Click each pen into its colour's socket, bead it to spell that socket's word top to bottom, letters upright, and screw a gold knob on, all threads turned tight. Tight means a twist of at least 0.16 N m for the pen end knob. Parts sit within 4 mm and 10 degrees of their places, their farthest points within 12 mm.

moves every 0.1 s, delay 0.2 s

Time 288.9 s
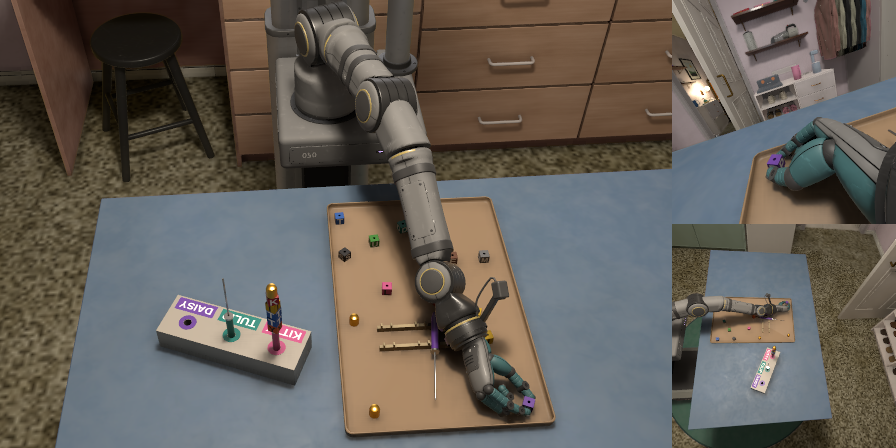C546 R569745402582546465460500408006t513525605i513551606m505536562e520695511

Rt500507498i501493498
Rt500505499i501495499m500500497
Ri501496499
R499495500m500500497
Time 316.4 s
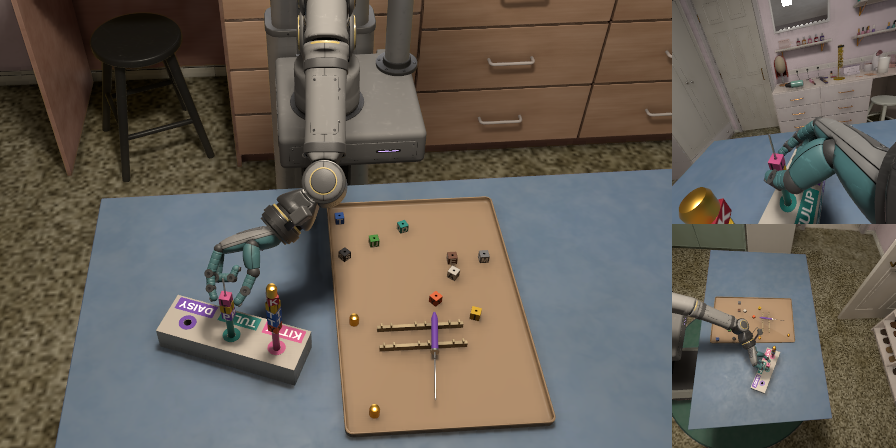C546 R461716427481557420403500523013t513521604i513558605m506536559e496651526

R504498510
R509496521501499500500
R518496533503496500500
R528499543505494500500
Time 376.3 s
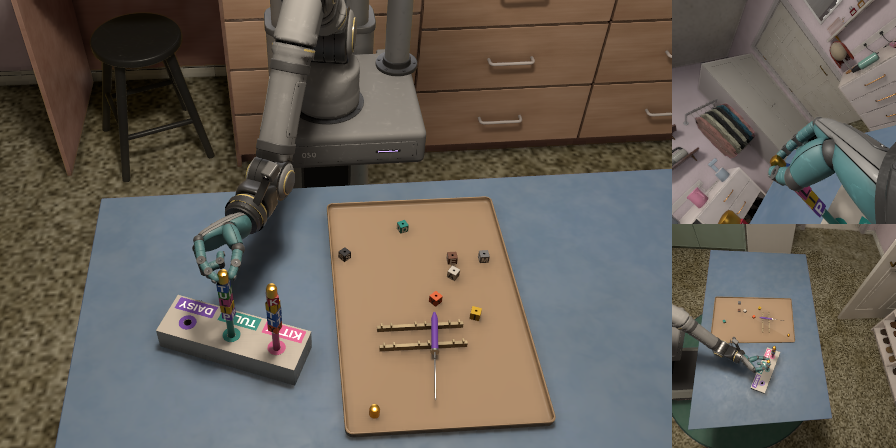C546 R460704427519504402402499481003t512528604i513550605m505536557e489649529

R509503500500550499500
R508503500501540499500
R505503500501526499500m500501498
R503502500500509499500
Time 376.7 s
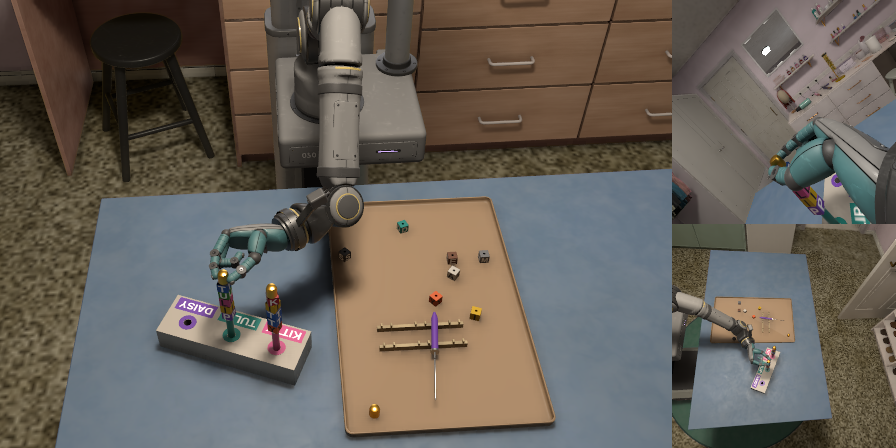C546 R461704427463504407407499537003t512528604i513550605m506536555e500656523

R499501501499492500500t501504499i501494498m500500499
R496500501499474500500t499501500i500499500m500499501
R494500502499460500500t499499500i500501500
R493500502500451500500t500498500i500501500
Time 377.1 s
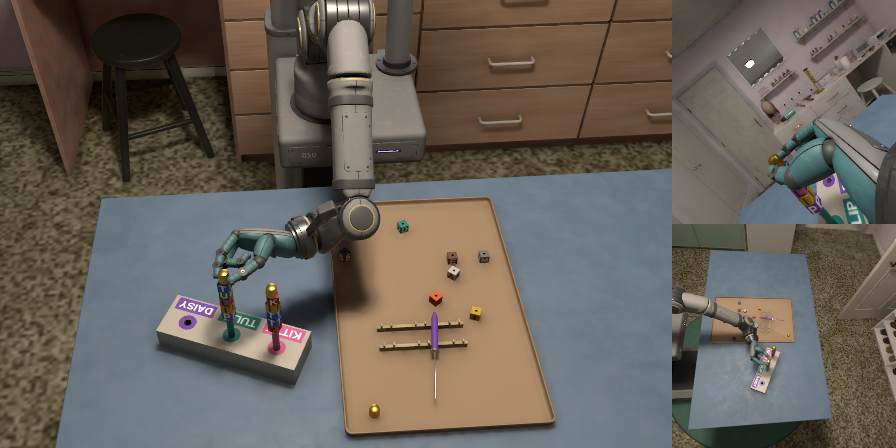C546 R461705428455505411411500545004t514528604i513551605m506537553e503661519

R492502502501447500500t500498500i500501500
R492504501502446499500t500498500i500501500
R492506501502446499500
R492505499502446499500
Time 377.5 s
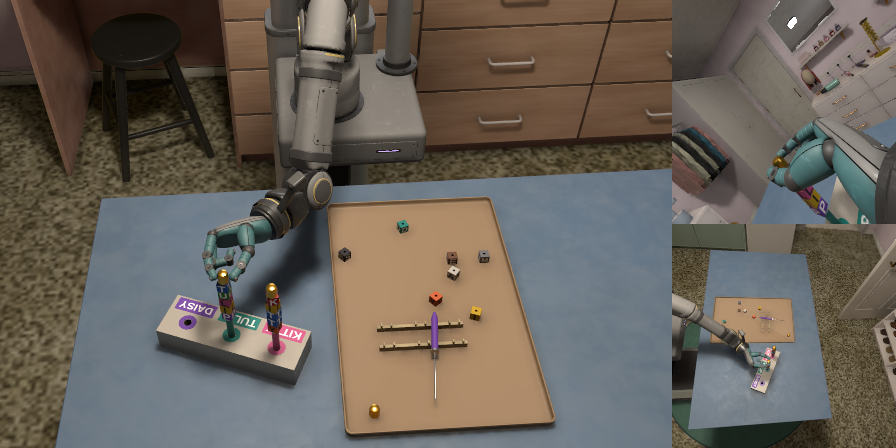C546 R461703427505503400400498495007t513526604i513554606m506536554e497651527

R492505498502444500500i500501499m500500502
R492504497502442500500t500499500
R492505496502441501500i500499500m500500505
R493505497502447500500t500503501i500497501m500500507
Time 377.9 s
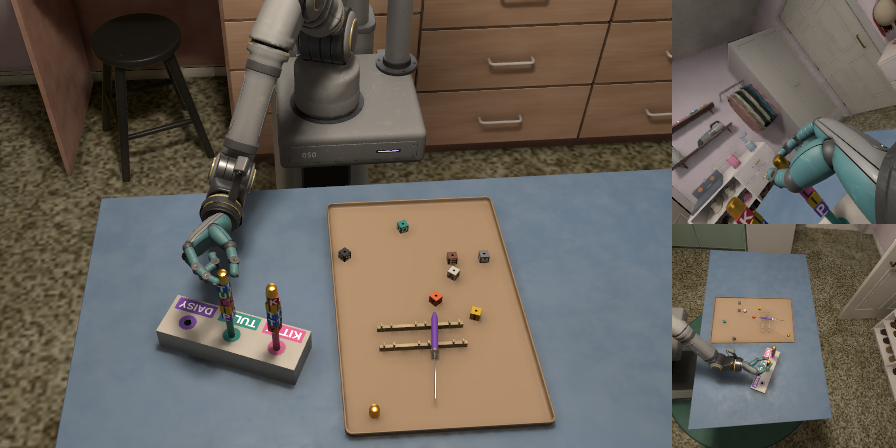C546 R461704426559504419419499441008t513525604i513554605m506536555e483651529

R494506498502458501500
R497505500502476500500t500502500i500498500
R499503502501496500500t501504499i501495499m500501500
R502501503500517500500t500502500i500498500m500501500
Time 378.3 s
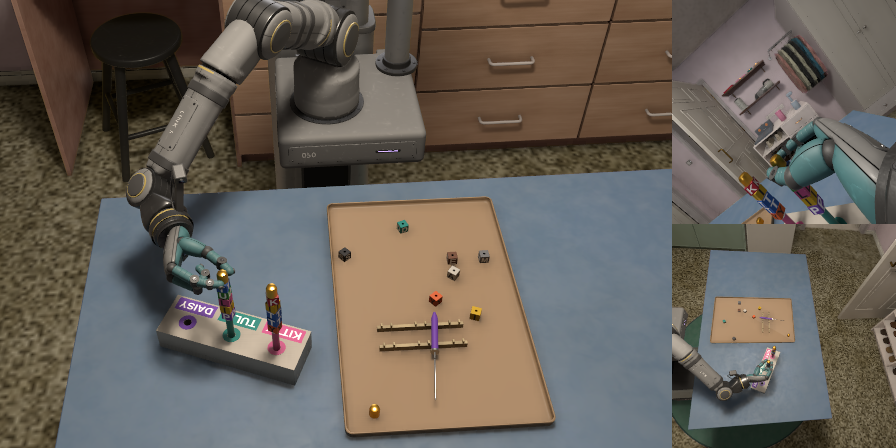C546 R460704426592505462462500408005t513526605i513552606m506536562e469665522

R504499505499536500500i500497499
R506499506499548500500t500505499i501493498
R508501507500555500500t501510497i501491497m500500497e547453525
R508503507501556500500t502507498i501495499
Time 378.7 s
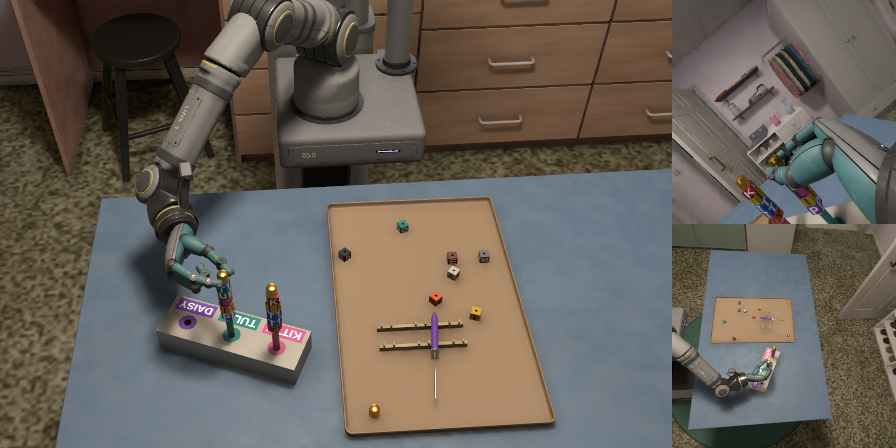C546 R460704426584504445445499416005t512526605i513551606m506537562e470662523

R508504507502555500500t502504499i501496499
R508504506502554500500i501496499m500500497
R508503504501555499500t501502499i500497499
R508503502501556499500t500501500m500500499
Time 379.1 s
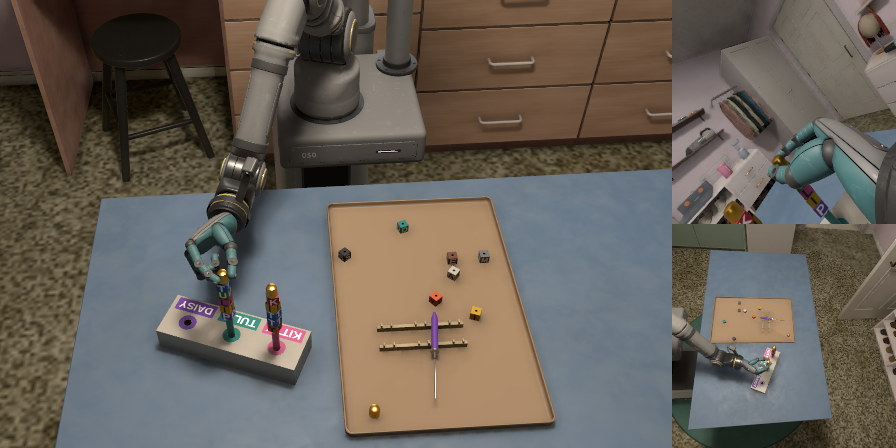C546 R461704427539504408408499461003t513528604i513551606m506537559e484650529

R509503501501556499500i500498499m500500501
R509504501501554499500t501503499i501495498
R509505501501544498500
R507506501501532498500t501506498i501494498m500500499
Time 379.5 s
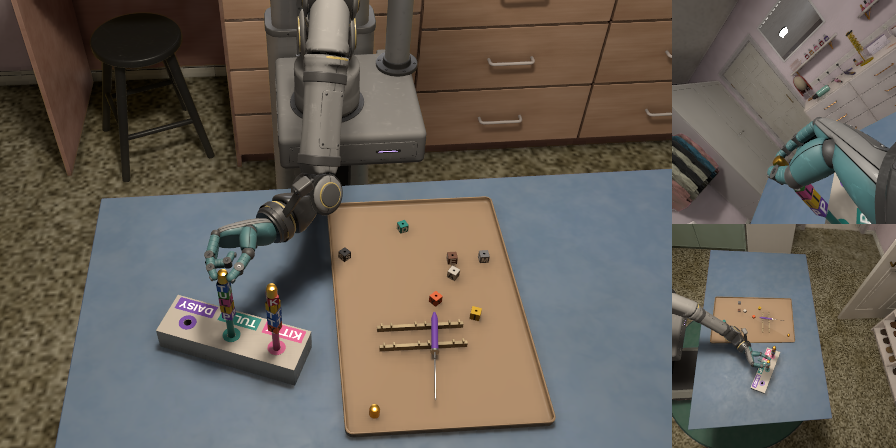C546 R461703427481504402402499519004t512527605i513551605m506537558e497652526

R504504502501515499500t501509497i502490497m500500497
R501503502500500500500t500508498i501491498m500500498
R498501502500481501500t499502499i500497499m500500501
R495501502499466501500t499499500i499500500
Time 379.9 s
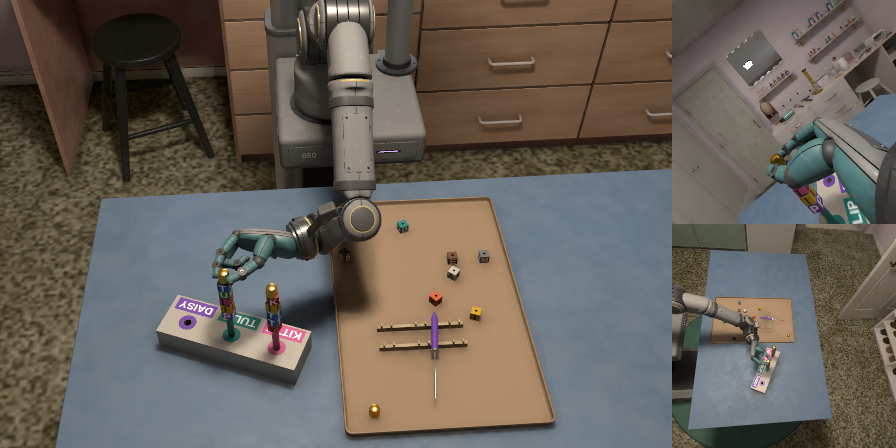C546 R461705427451505413413500549003t515529604i514551605m506537557e503661519

R493501502500454500500t499498500i500501499
R492502502500448499500t500497500i500501499
R492503502502446499500t500497500i500502499
R492505502502446499500t500497500i500502500
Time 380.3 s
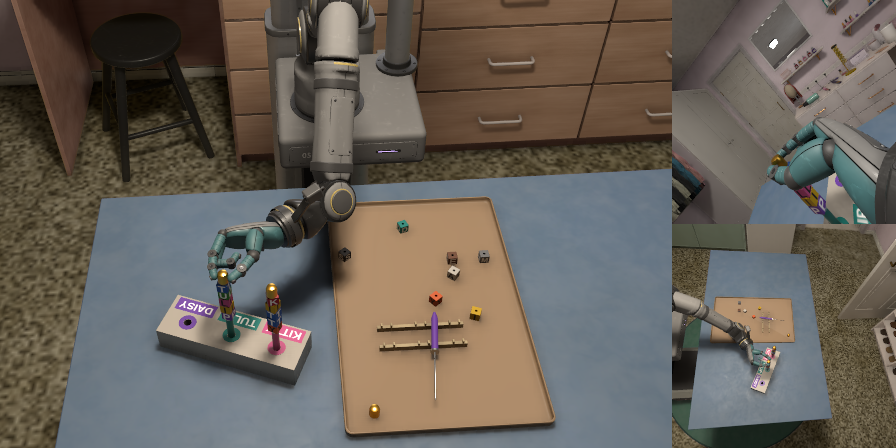C546 R461704427484503401401499516006t514527604i513554605m506537558e500654524

R492505500502446500500
R492505499502445500500m500500502
R492504497502443500500t500499500m500499503
R492504496502441500500
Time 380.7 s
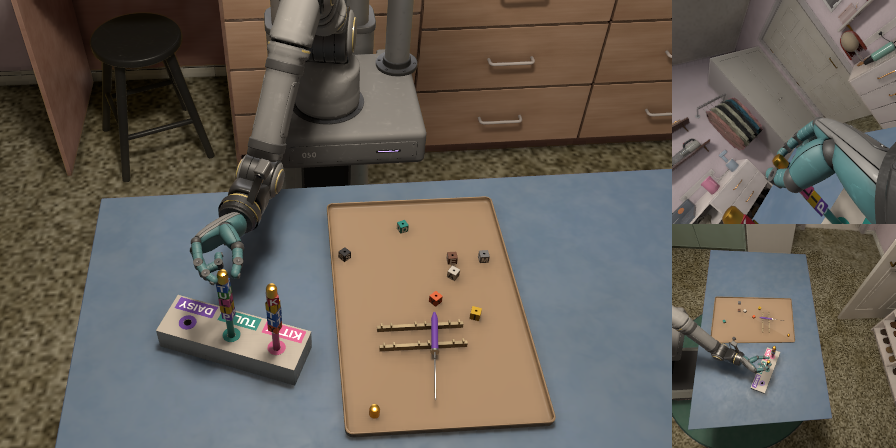C546 R461704427541504409409499459010t513524604i513555605m506537558e489649529

R492505496502444500500m499500502
R494506498502453501500
R496505499502465501500
Rm500500501
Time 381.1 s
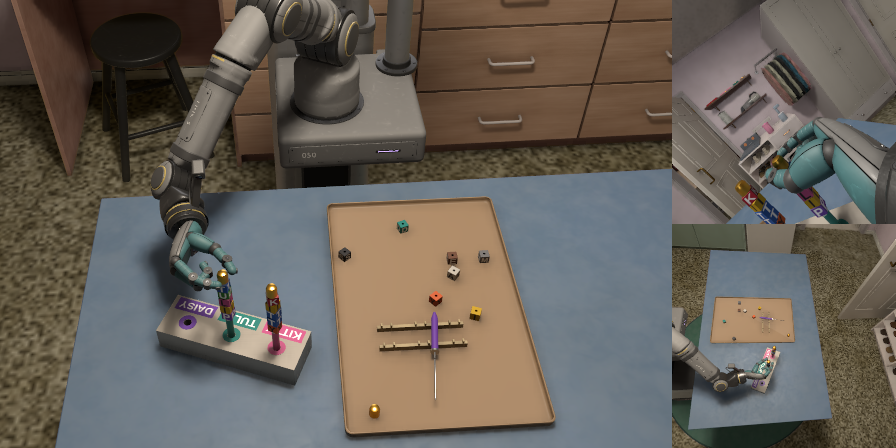C546 R460704426586504449448499414010t513523604i513556605m505536561e473659525

R499502501501490500500
R500502501
hold
Rt500499500
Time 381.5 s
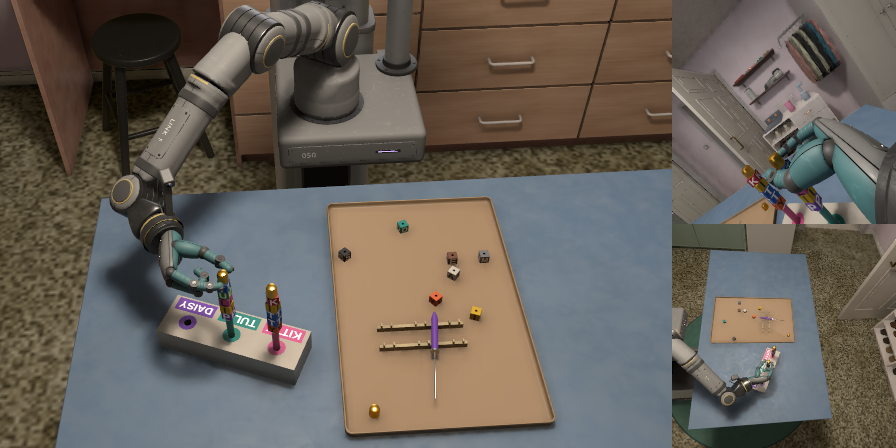C546 R460705427595505470470500405010t513523604i513556605m505536562e466670520

Rt499500500
R500500500t499504500i500496500
R499500500
R499500501500506500500i500495500
R499500502499513500500t501500500i500498499
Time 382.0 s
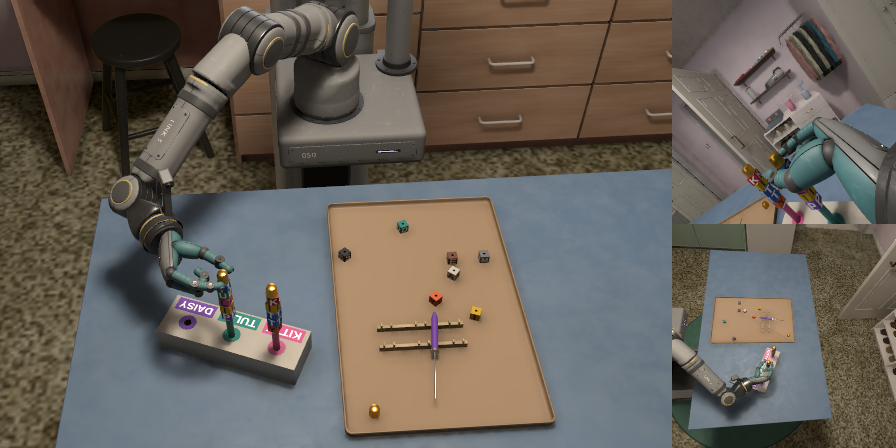C546 R460705427595505471471500404008t513525604i513554605m505536562e466671520

R502499503499526500500t501503499i501495498m500500499
R503499505499539500500t501507498i501492497m500500497
R506500506500549500500t501508497i502491497e541447526
R508501507501555500500t501509498i501492498m500500497
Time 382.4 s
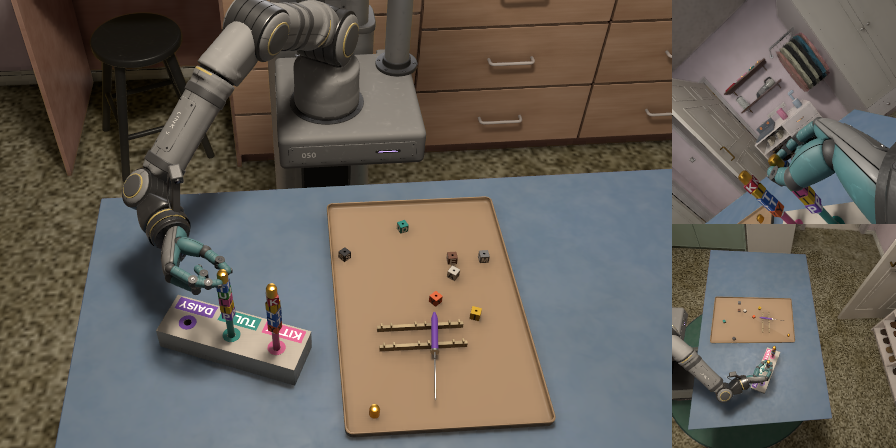C546 R459704427589505455455499411005t513527604i513551605m505537562e468665522

R509502507501556500500t502509498m500500497
R509502506501555500500t503509498
R509503505501554499500m500500497
R509502502501555499500
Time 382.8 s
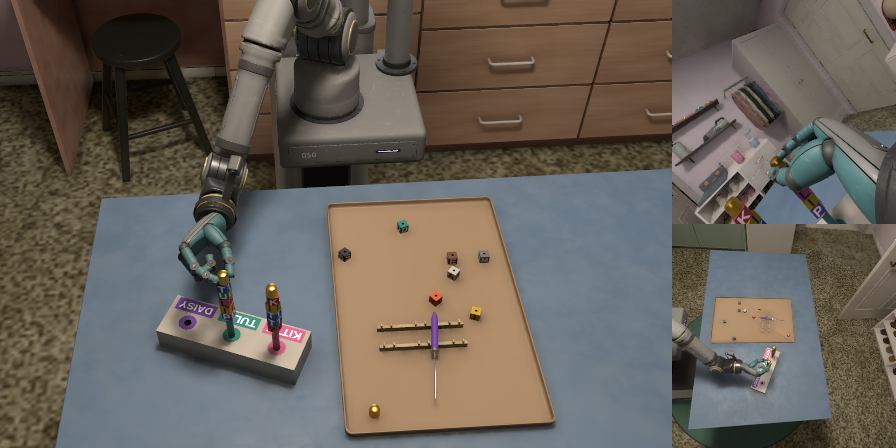C546 R460704427550504413413499450004t511528604i513551605m505537558e481651529

R509502501501555499500
R509502500501555499500t504508498m500500498
R509502499500553499500
R508503499501544499500
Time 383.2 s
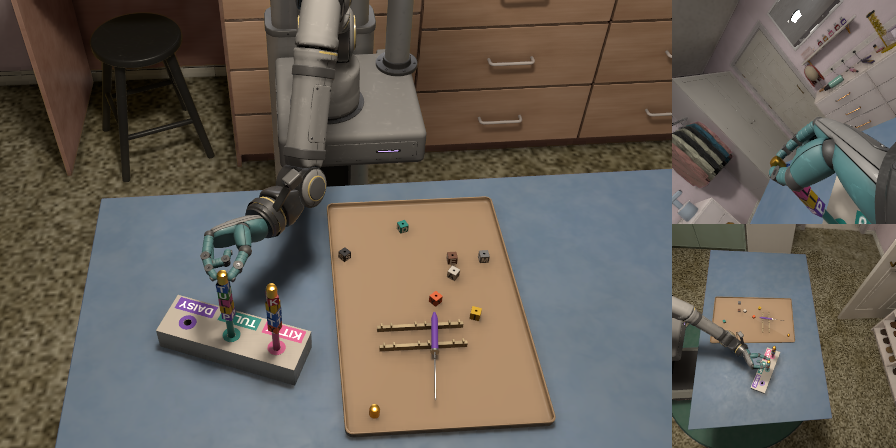C546 R460704428494504400400499506004t511528604i513551605m505537555e495650528

R506503499501531499500m500501498
R502502500500514499500
R499502501500497500500t502506498i501493498
R496501501499479500500t500502499i500498499m500499501
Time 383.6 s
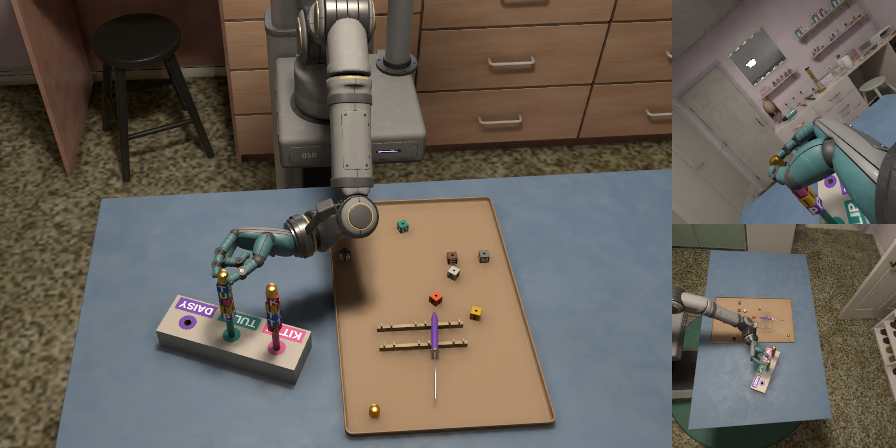C546 R461704428452506413413499548004t512528604i513551605m505537553e502660520

R494500502499464500500t499499500i500501500
R492500502500453500500t500499500i500501500
R492502502501448500500t500498500i500502500
R492504502502446499500t500498500i500502500
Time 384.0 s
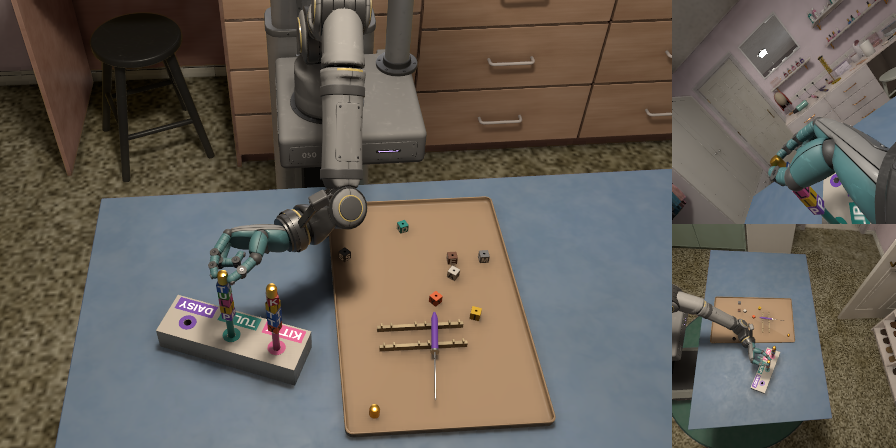C546 R461704427472504404404499528005t511527604i513553605m505537554e501656522

R492506502502446499500t500498500
R492506501502446499500m500500502
R492505499502444500500t501498500i500501500m500500503
R492504497502443500500
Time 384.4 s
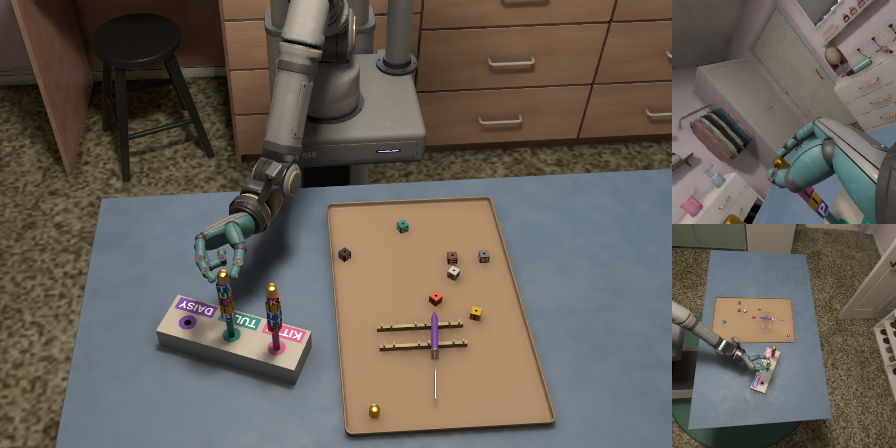C546 R460703427529503404404499471008t512525604i513555605m505537554e492649529

R492504496502441500500i500501500m500500506
R493505497502445500500t501504500i500496500m500500506
R494506498503454501500
R496505500502469501500i500495500
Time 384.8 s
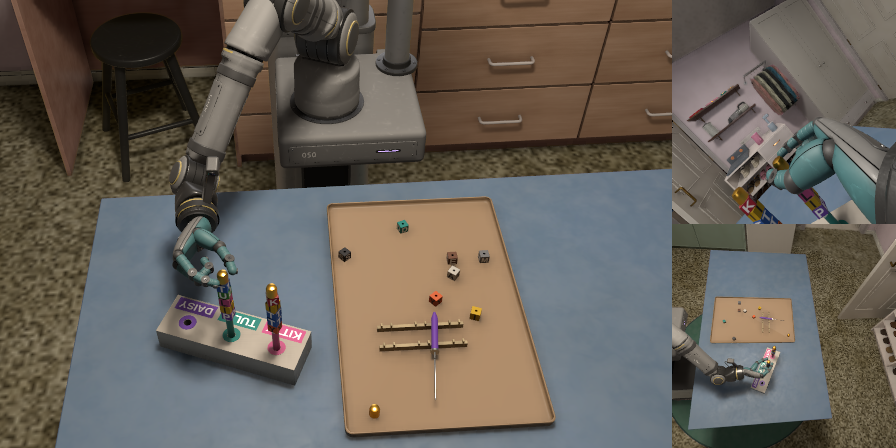C546 R460703426578504438438499422010t512523604i513556605m505536559e476655526

R499504501501490501500t500499500i500499500
R501502503500511500500t500503499i501496498m500500499
R503500504499531500500t500507498i501492497m500500497
R505499506499545500500t500508498i501491497
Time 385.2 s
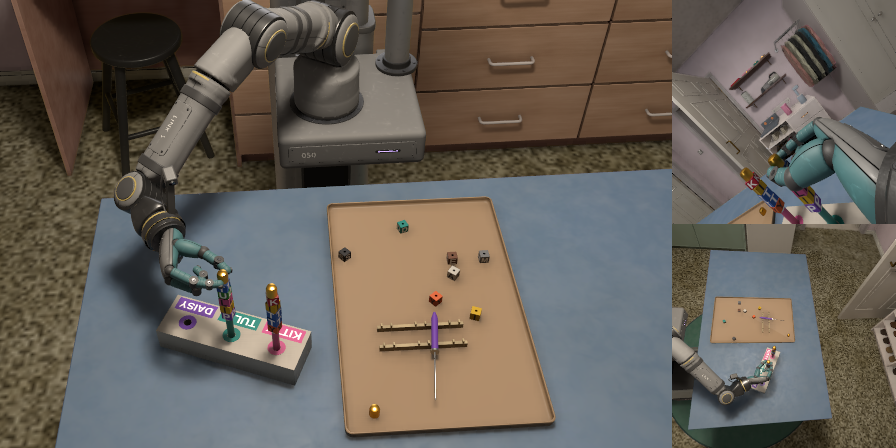C546 R459705427593505465465500407006t513526604i513552605m505536562e467668521

R507500507500553500500t501508498m500500497e545451526
R508501507501556500500t502509498m500500497e550461521
R509502506501556500500t503509498i501492498
R509502505501555499500t504509498m500500497
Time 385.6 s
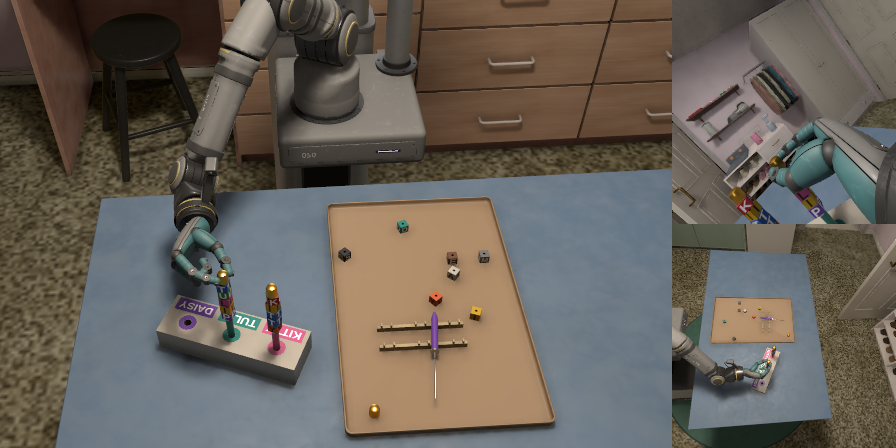C546 R460704427567504426426499433004t511527604i513550605m506537559e475655527

R509502504501555499500
R509502502501555499500
R510502500501555499500m500500498
R510502499500555499500
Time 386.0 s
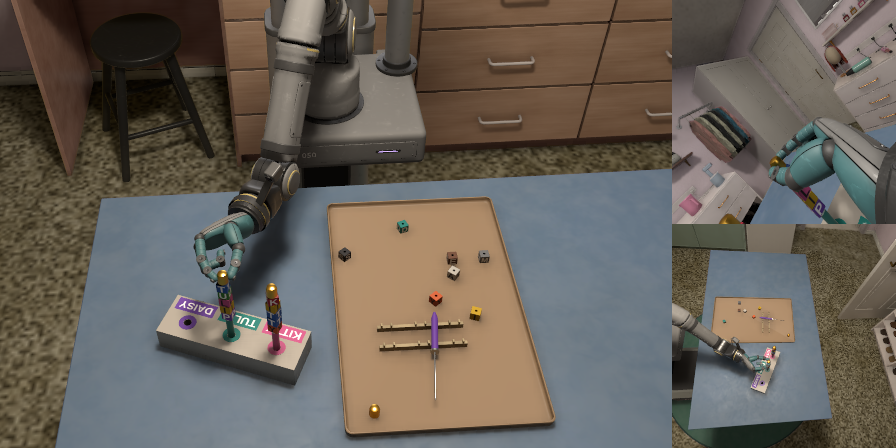C546 R460704427515504401401499485004t511528604i513551605m506537555e490649529

R509503499501548499500
R507503500501537499500m500501499
R504502500501520499500
R501502501500504499500
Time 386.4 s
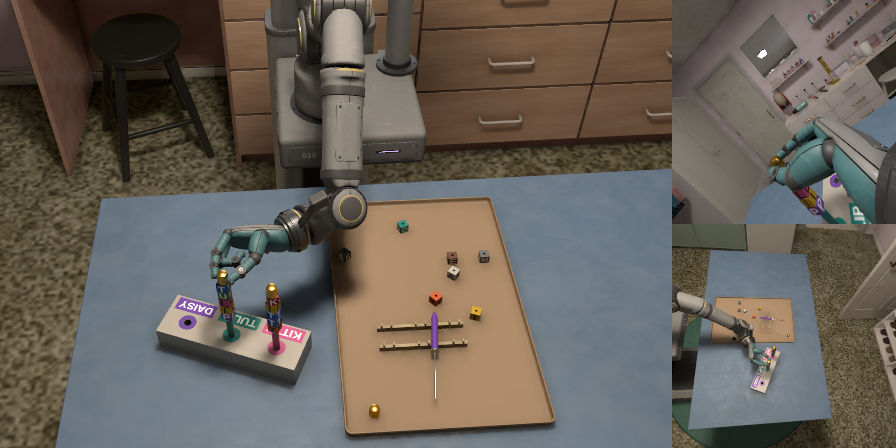C546 R461704428456505410410499544003t512528604i513551605m506537554e502659520

R498500501499486500500t501504499i500496499
R495500501499470500500t499500500i500501500m500499500
R493500502500457500500t500499500
R491501502501449500500t500498500i500501500
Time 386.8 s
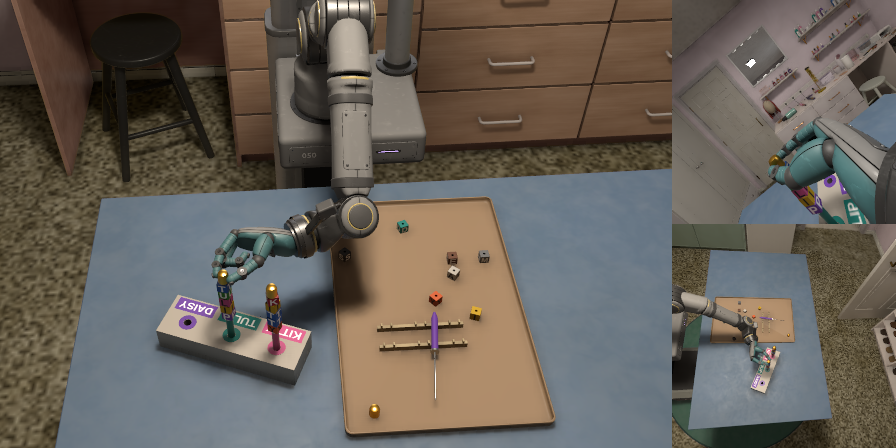C546 R461704428457505410410500543004t512528604i513551605m506538553e503660520

R491504502502446500500t500497500i500501500
R492505502502446499500t500497500i500502500
R492506501502446499500
R492505499502445499500t501499500i500502500m500499503
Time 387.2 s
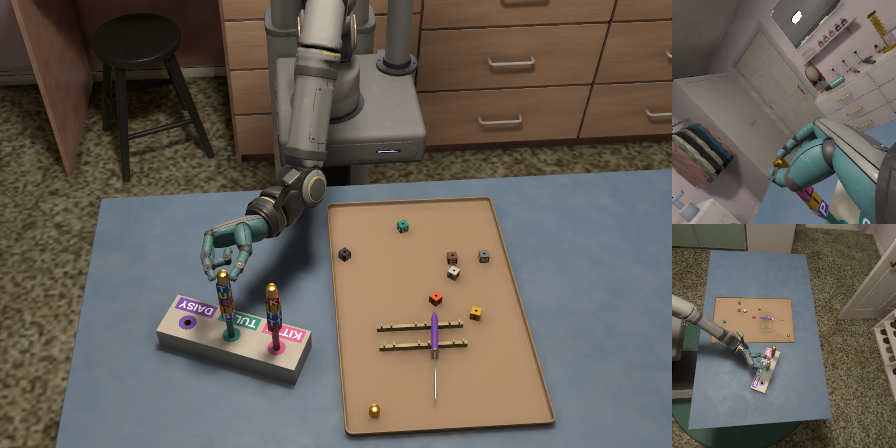C546 R460703427516504401401498484008t511525604i513554606m506537553e493650529

R492505498502443500500t501499500m500499506
R492504497502442500500m500500507
R492505497502442500500
R493505498502450500500m499501503
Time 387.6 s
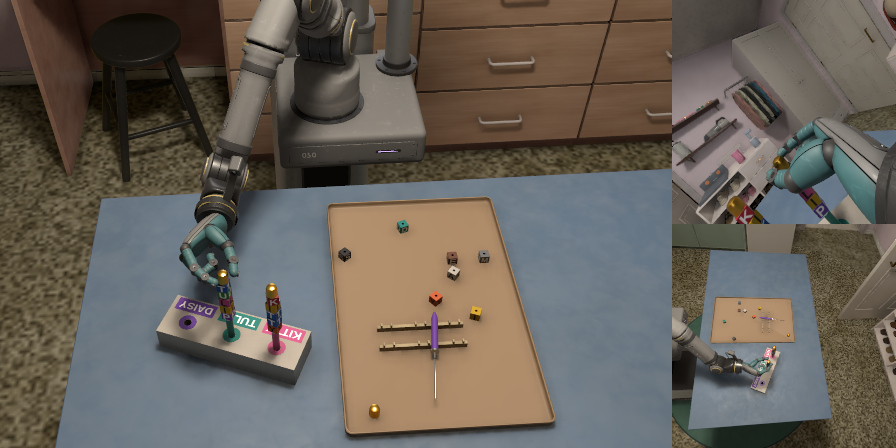C546 R460703426563504422422499437010t512524604i513556606m506536557e482651528

R495506499502461501500
R498505500502476501500m500500502
hold
R500502500500495500500m500500501
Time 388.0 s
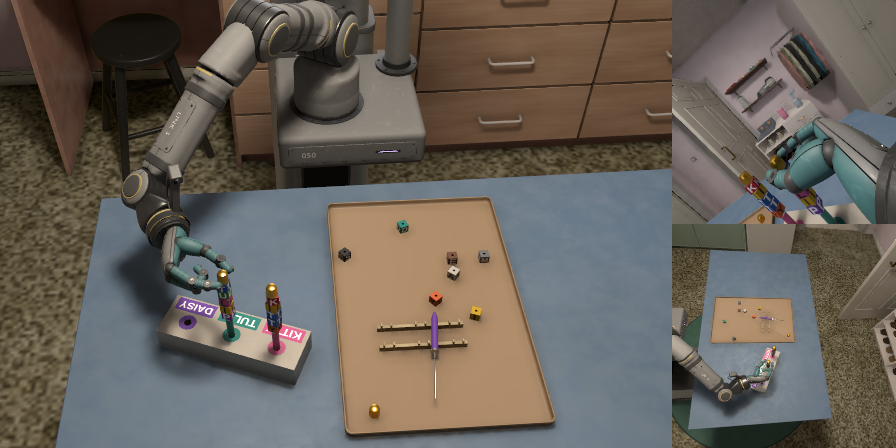C546 R460704427593505464464500407010t512523604i513556606m505537561e468666522

hold
R500501500
hold
Rt500504501i500494500
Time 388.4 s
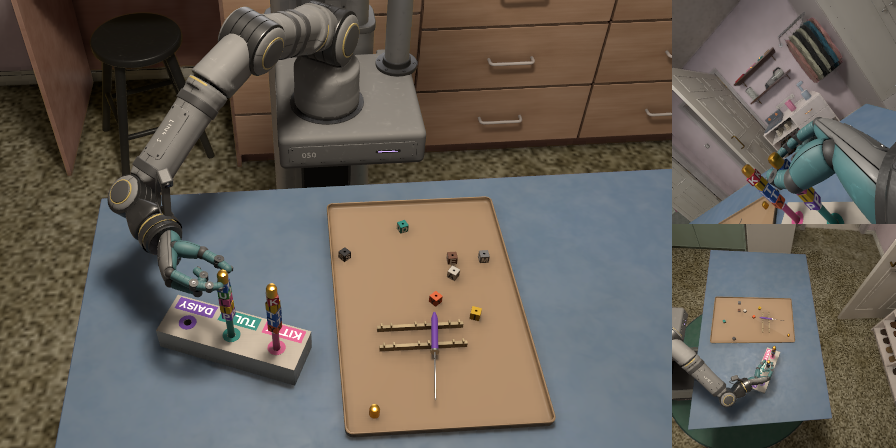C546 R460705427595505471471500404010t512523604i513556606m505536562e466671520

R500500500500501500500
R500500500500504500500t500504500
R501500501500510500500t501502499i501496499
R502500503500521500500i500498499
R504499504499535500500t500501500i500497499
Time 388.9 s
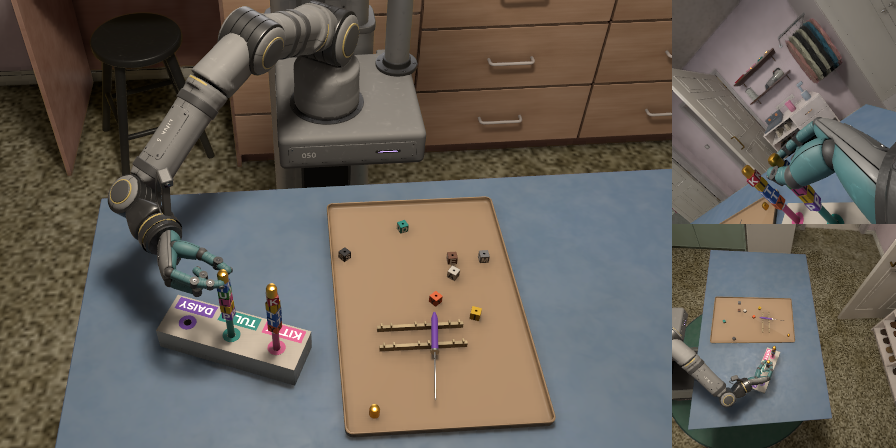C546 R459705427595505470470500405005t512527605i513552606m505536562e466670520

R505500506499547500500t500501500
R508501507500554500500t501505499i501494499m500500499e545451525
R508503507501556500500t502510497i502491497m500500497e550462520
R508504507502555500500t502512496i502489496
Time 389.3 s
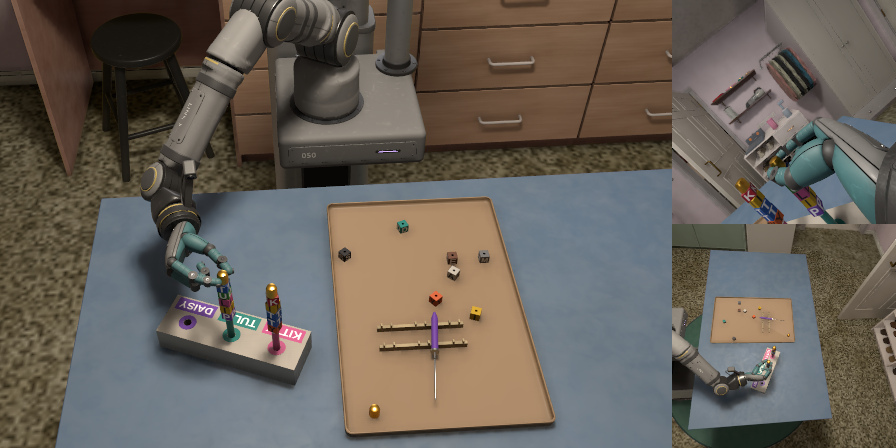C546 R460703427581504442442498419006t512526605i513551605m505536563e472658525

R508504505502554499500m500500497
R508504504501555499500t501510497m500500497
R508503502501556499500i502489496
R509503502501556499500m500500497
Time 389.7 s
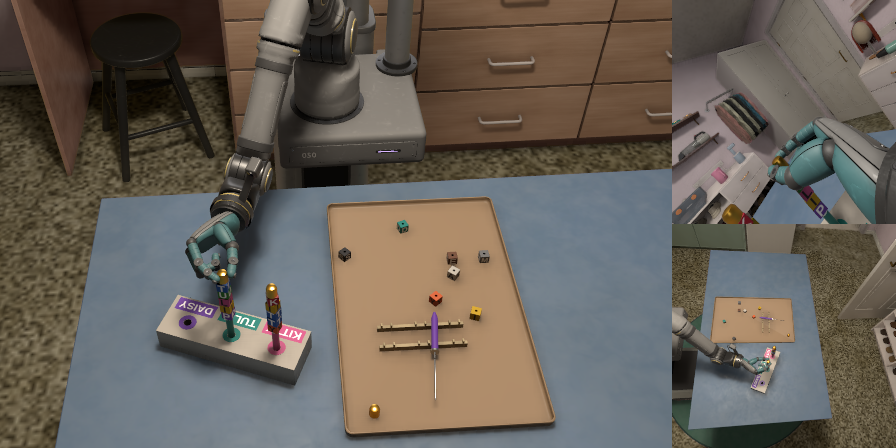C546 R460703427535504406406498465003t513528604i513550605m505537560e487649530

R509504501501555499500
R508504501501546498500
R507505501501535498500t502510497m500500498
R504504501501518499500
